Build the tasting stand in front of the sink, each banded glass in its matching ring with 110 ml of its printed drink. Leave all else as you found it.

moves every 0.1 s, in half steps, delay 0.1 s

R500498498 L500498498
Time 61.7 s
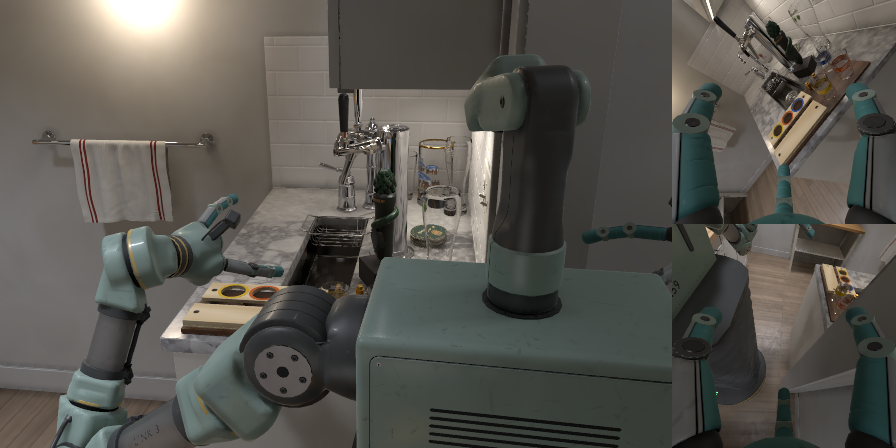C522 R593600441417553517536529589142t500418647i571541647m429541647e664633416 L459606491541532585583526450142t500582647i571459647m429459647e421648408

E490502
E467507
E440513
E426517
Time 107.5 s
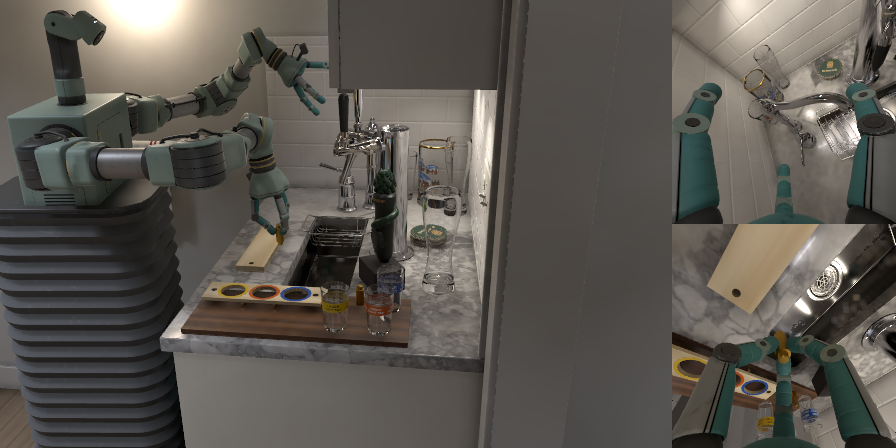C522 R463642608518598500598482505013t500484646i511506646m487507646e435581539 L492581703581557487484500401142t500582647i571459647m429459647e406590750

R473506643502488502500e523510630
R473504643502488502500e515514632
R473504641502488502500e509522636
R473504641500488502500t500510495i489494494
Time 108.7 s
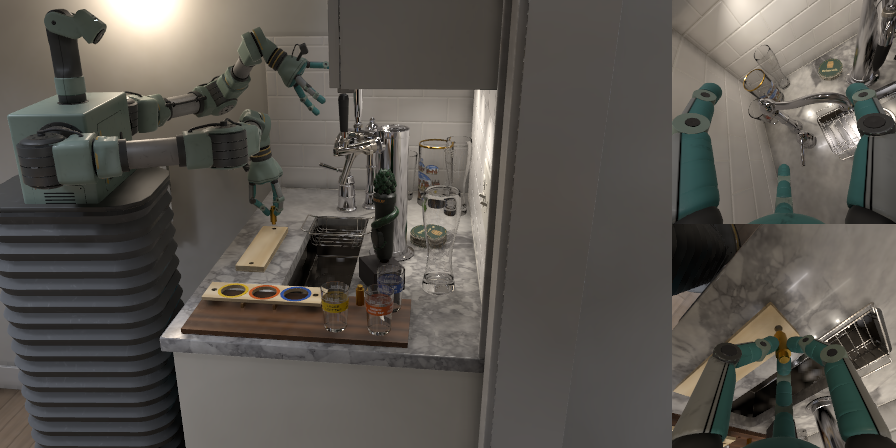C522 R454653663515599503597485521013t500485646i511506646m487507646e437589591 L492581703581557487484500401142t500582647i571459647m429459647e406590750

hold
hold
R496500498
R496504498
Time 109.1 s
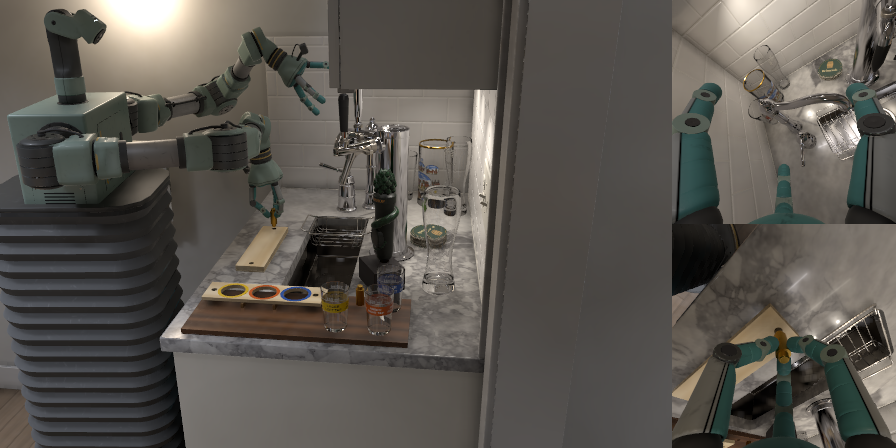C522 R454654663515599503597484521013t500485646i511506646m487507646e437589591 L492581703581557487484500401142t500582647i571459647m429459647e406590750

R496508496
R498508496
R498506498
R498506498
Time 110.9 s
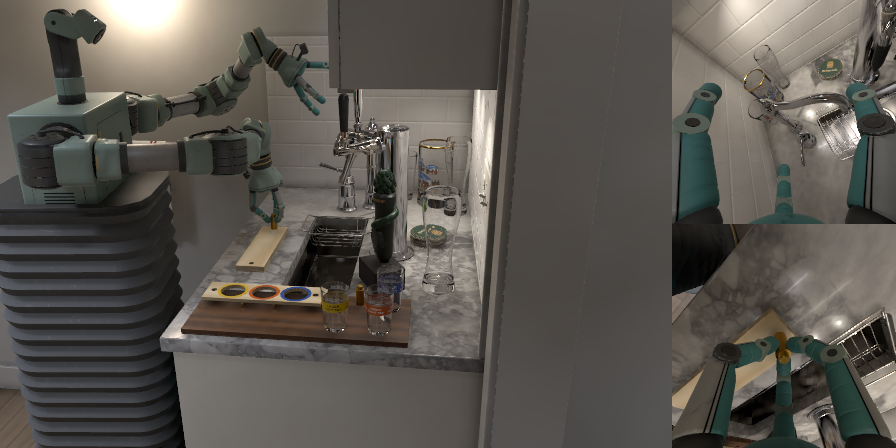C522 R454658663515599503597484521013t500485646i511506646m487507646e437592591 L492581703581557487484500401142t500582647i571459647m429459647e406590750

hold
Rt500509496i490494495m511493494
R498498498t500504498i495497497m505497497
Rt500499500i500501500m499500500
Rt500498500i501501500m499501500
Rt500498500i502501500m498501500
Rt500497500i503502500m497502500
Rt500491500i510506500m493504500
Ri510506500m493504500
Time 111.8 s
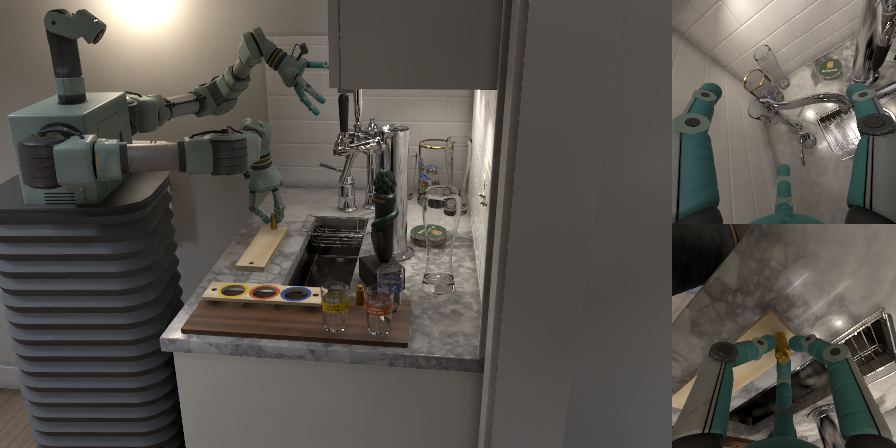C522 R454658663515599503597484521021t500480646i514508647m483509646e437592591 L492581703581557487484500401142t500582647i571459647m429459647e406590750

hold
Rm497502500
hold
hold
hold
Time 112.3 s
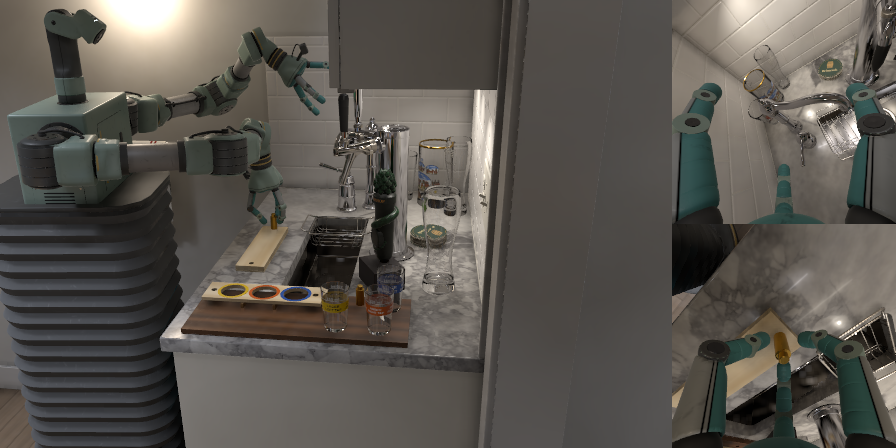C522 R454658663515599503597484521037t500473646i523513647m477513646e437592591 L492581703581557487484500401142t500582647i571459647m429459647e406590750

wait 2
R498478496t500500501
R498450494
R499430474500502500500
R503428442500504500500
R508444406500508498500
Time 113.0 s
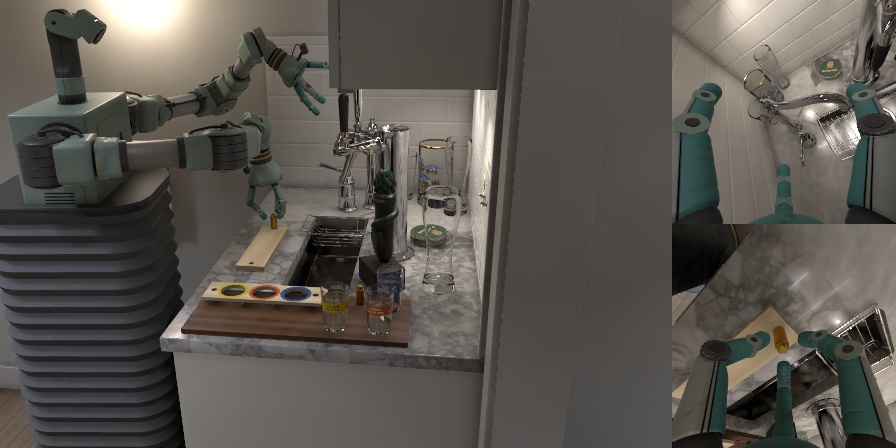C522 R454652662515599503597484521038t500473647i523513647m477513646e438588590 L492581703581557487484500401142t500582647i571459647m429459647e406590750

R513464378500510498500
R515480364500510498500e511488376
R515488360500510500500e503496372
R517490360500512500500e497500372
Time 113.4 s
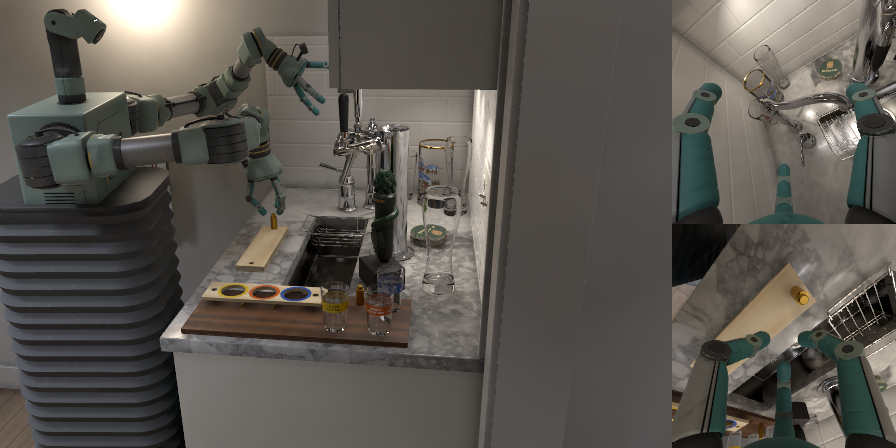C522 R457645646517599503597483516038t500473647i523513647m477513646e440582574 L492581703581557487484500401142t500582647i571459647m429459647e406590750

R517492362500512500500e489498374
R523490361500512498500e483500378
R529490363500510498500e478502382
R535494365498512498500e474510391
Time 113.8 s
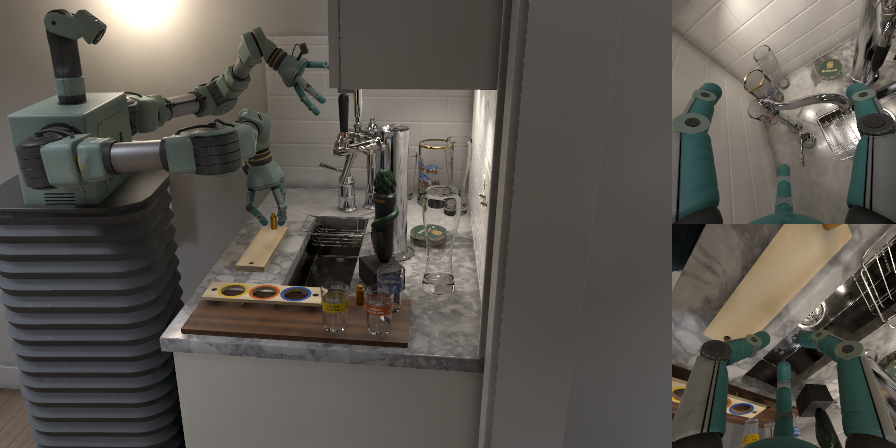C522 R460644624517598502598483510038t500473647i523513647m477513646e439581553 L492581703581557487484500401142t500582647i571459647m429459647e406590750

R545494367498512498500e470516397
R553496371498512498500
R563498375500512498500
R570500381500512498500
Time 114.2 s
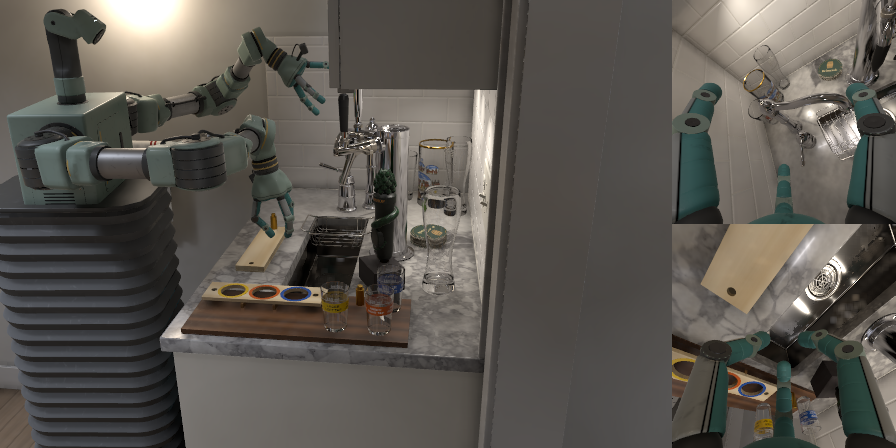C522 R467643603518598500598482504038t500473647i523513647m477513646e434582535 L492581703581557487484500401142t500582647i571459647m429459647e406590750

R578500384500512498500
R584502390500512498500
R590502394500512498500
R594502398500510498500
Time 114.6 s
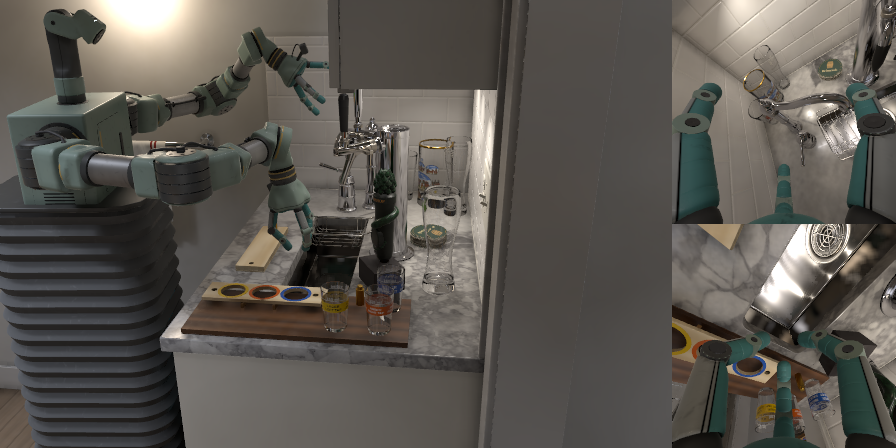C522 R479644584519598499598481497038t500473647i523513647m477513646e430585525 L492581703581557487484500401142t500582647i571459647m429459647e406590750

R598504402500510498500
R598504406500510498500
R598504408500512496500
R590504416498510496500
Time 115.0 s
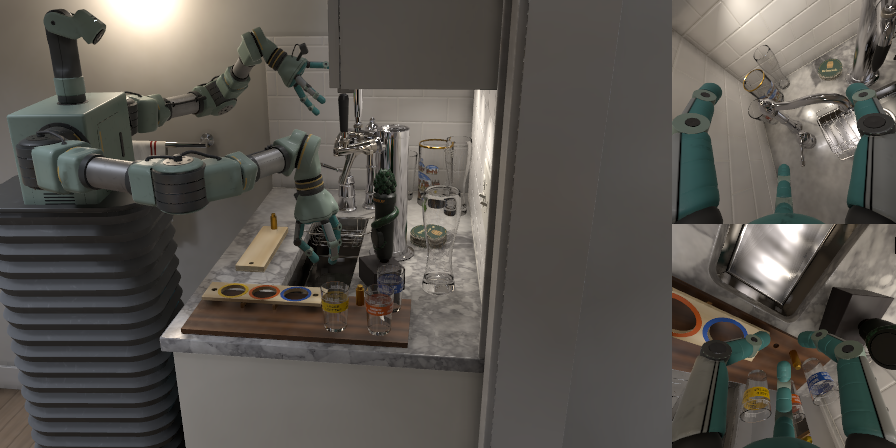C522 R495645569519598499598481492038t500473647i523513647m477513646e429588524 L492581703581557487484500401142t500582647i571459647m429459647e406590750

R578502424498510496500
R555502445
R531500467
hold
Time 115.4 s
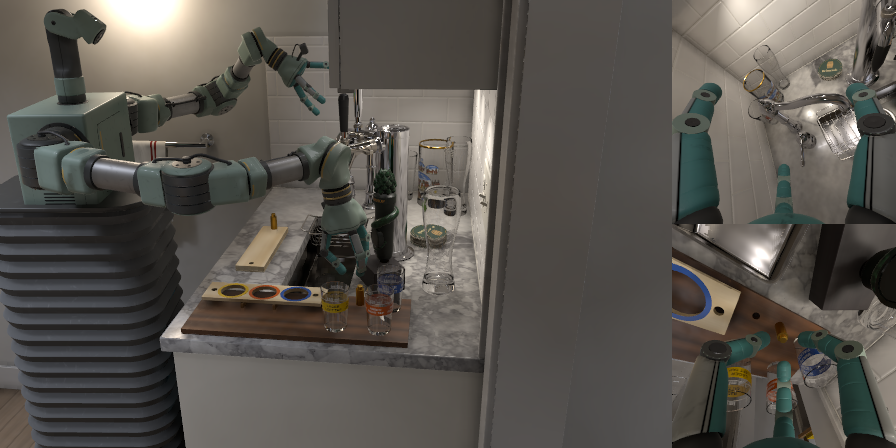C522 R509646556520598497597480486038t500473647i523513647m477513646e432590529 L492581703581557487484500401142t500582647i571459647m429459647e405590750

hold
hold
hold
R496526500
R494552500
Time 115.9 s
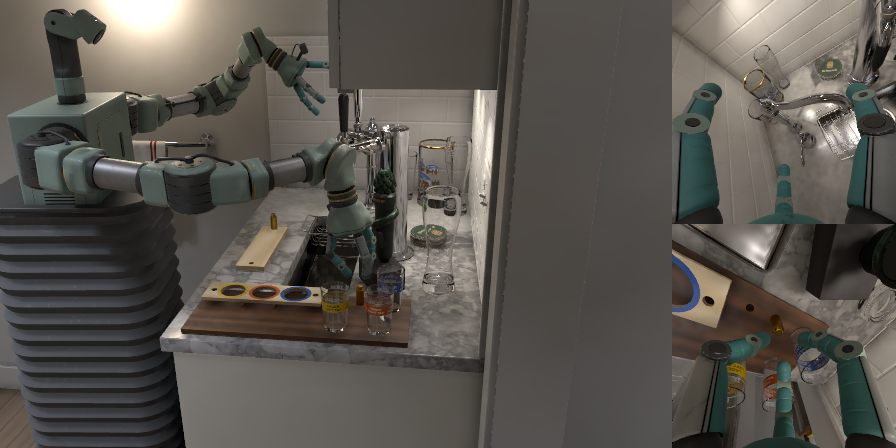C522 R511646555521598497597479486038t500473647i523513647m477513646e432590530 L492581703581557487484500401142t500582647i571459647m429459647e405590750

R494570500
R494566500
R496544500
hold
